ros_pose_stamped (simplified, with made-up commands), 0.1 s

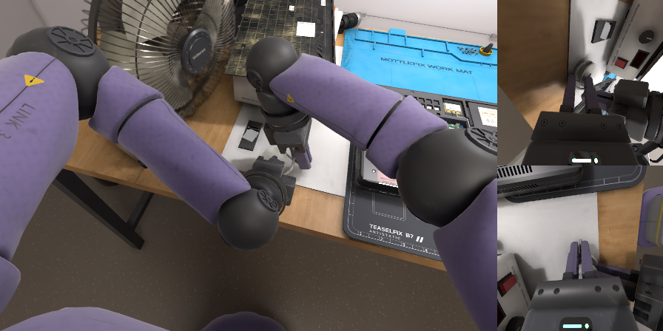R 405 0 32, -6 -40 -92, -100 0 6, 4. L 374 48 25, 77 -1 -64, 64 -1 77, 14. Camera 135 20 405, 52 15 -84, 27 -96 0
right_pose: {position: {x: 0.4047, y: -0.0003, z: 0.0322}, orientation: {x: 0.697, y: -0.687, z: 0.122, w: 0.165}}
right_gripper: {position: 0.0040}
left_pose: {position: {x: 0.3745, y: 0.0481, z: 0.0247}, orientation: {x: 0.643, y: 0.636, z: 0.299, w: 0.304}}
left_gripper: {position: 0.0136}

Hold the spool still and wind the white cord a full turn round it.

right_pose: {position: {x: 0.3897, y: 0.0115, z: 0.0306}, orientation: {x: 0.678, y: -0.712, z: 0.015, w: 0.181}}
right_gripper: {position: 0.0043}
left_pose: {position: {x: 0.3744, y: 0.0484, z: 0.0225}, orientation: {x: 0.645, y: 0.637, z: 0.296, w: 0.301}}
left_gripper: {position: 0.0119}
